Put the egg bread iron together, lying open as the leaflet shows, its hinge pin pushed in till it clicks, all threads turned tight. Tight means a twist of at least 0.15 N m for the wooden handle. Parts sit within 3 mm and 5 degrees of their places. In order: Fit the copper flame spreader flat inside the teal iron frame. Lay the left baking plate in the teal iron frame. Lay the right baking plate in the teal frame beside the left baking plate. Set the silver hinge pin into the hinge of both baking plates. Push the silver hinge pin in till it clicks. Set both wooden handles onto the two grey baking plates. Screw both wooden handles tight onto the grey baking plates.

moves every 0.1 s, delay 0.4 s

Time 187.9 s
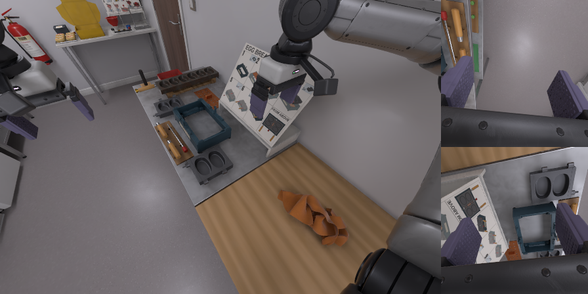C552 R533556332500600500415500447094e611523311 L415554315500600500415500447094e407522235 E467552

hold
E510505
E536518
E569534
E596548
E605553
E594547
E564532
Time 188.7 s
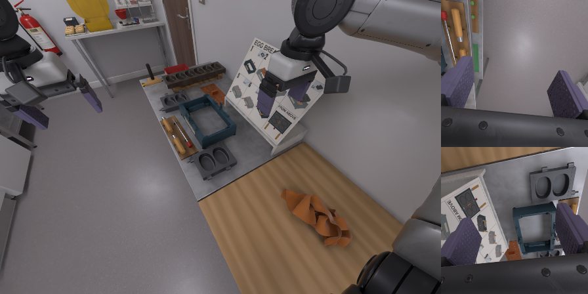C554 R541555330500600500412500453094e617523303 L421554322500600500412500453094e407521243 E472555

hold
hold
hold
hold
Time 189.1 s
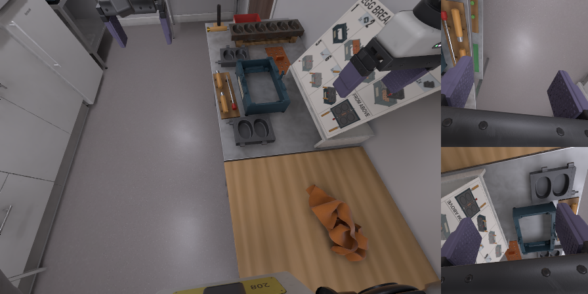C566 R575553309500600500400500493094e633521254 L462551351500600500400500493094e417519284 E496567

hold
hold
hold
R500499500 L500499500
R500496500e500496500 L500496500e500496500
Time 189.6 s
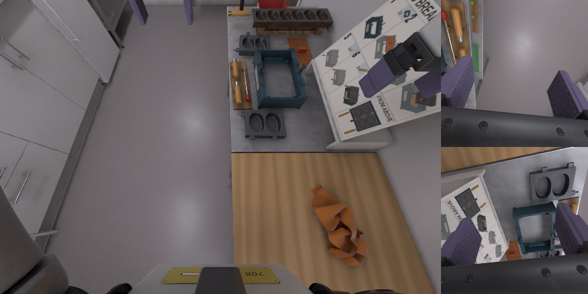C568 R580552304500600500400500501094e634520244 L471551354500600500400500501094e421519291 E500569

R500491500e500491500 L500491500e500491500
R500487500e500487500 L500487500e500487500
R500485500e500484500 L500485500e500484500
R500482500e500481500 L500482500e500481500
R500478500e500479500 L500478500e500479500
R500475500e499478500 L500475500e501478500
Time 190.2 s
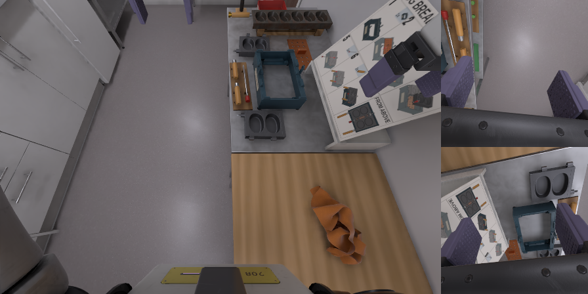C568 R580552304500600500400500501094e634521244 L471551354500600500400500501094e421519291 E500569

R500475500e499478500 L500475500e502478500
R500477500e499479500 L500477500e501479500
R500479500e500480500 L500479500e500480500
R500480500e500480500 L500480500e500480500
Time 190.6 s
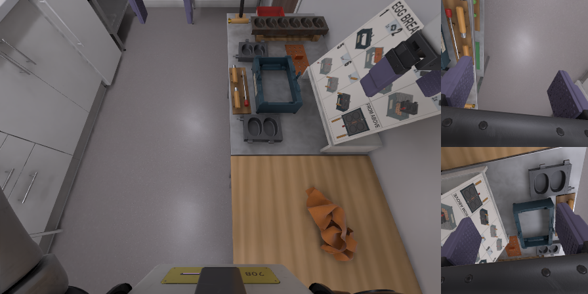C568 R580552304500600500400500501094e634521244 L471550354500600500400500501094e421520291 E500569

R500481500e500480500 L500481500e500480500
R500481500e500480500 L500481500e500480500
R500481500e500480500 L500481500e500480500
R500481500e500481500 L500481500e500481500
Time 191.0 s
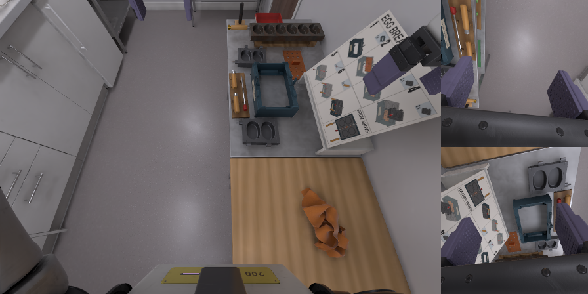C568 R580550304500600500400500501094e634521244 L471549354500600500400500501094e421519291 E500569

R500481500e500482501 L500481500e500482500
R500481500e500481501 L500481500e500481500
R500481500e500480500 L500481500e500480500
R500481500e500480500 L500481500e500480500
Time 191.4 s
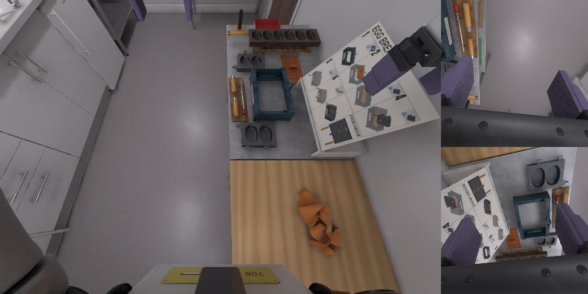C568 R580551304500600500400500501094e634520244 L471549354500600500400500501094e421518291 E500569

R500480500e500480500 L500480500e500481500
R500480500e500480500 L500480500e500481500
R500480500e500481500 L500481500e500481500
R500481500e500481500 L500481500e500481500
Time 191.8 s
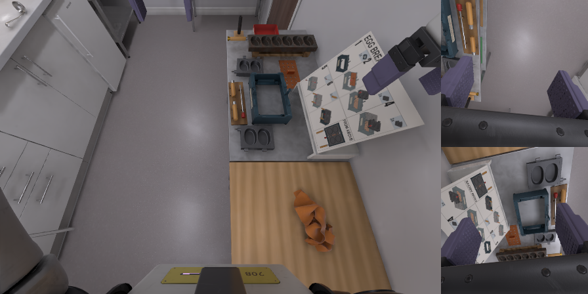C568 R580551304500600500400500501094e634521244 L471549354500600500400500501094e421519291 E500569

R500481500e500481500 L500480500e500481500
R500481500e500481500 L500480500e500480500
R500480500e500480500 L500481500e500480500
R500481500e500480500 L500481500e500480500
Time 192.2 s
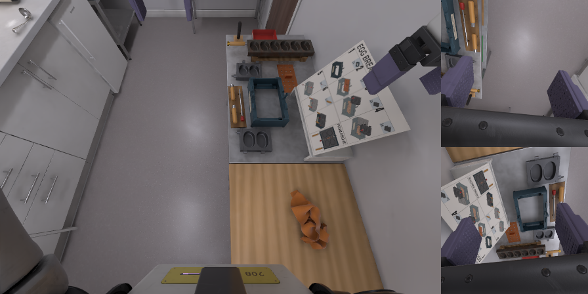C568 R580550304500600500400500501094e634520244 L471549354500600500400500501094e421519291 E500569

R500481500e500480500 L500481500e500481500
R500482500e500481500 L500482500e499481500
R500480500e500481500 L500481500e500481500
R500481500e500481501 L500481500e500481500
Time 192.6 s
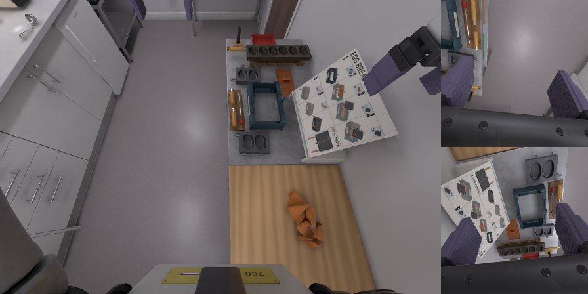C568 R580550304500600500400500501094e634521244 L471549354500600500400500501094e421519291 E500569

R500481500e500481500 L500480500e500480500
R500481500e500480500 L500480500e500480500
R500479500e500480500 L500479500e500480500
R500480500e500480500 L500481500e500480500
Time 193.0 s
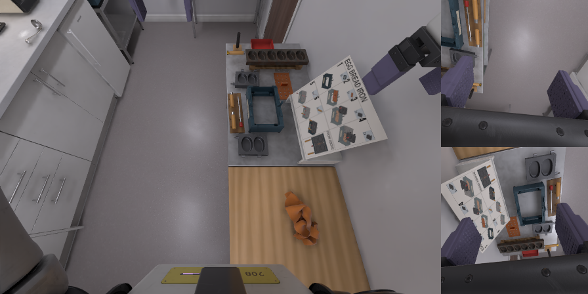C568 R580550304500600500400500501094e634521244 L471549354500600500400500501094e421519291 E500569

R500480500e500480500 L500480500e500480500
R500480500e500480500 L500480500e500480500
R500480501e500480500 L500480501e500480500
R500481500e500480500 L500481500e500480500
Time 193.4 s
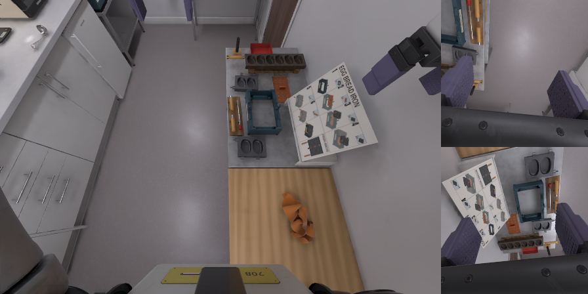C568 R580550304500600500400500501094e634521244 L471549354500600500400500501094e421519291 E500569

R500482500e501481500 L500482500e499481500
R500485500e501482500 L500485500e498482501
R500489500e501485500 L500489500e498485501
R500493500e501491500 L500493500e499491500
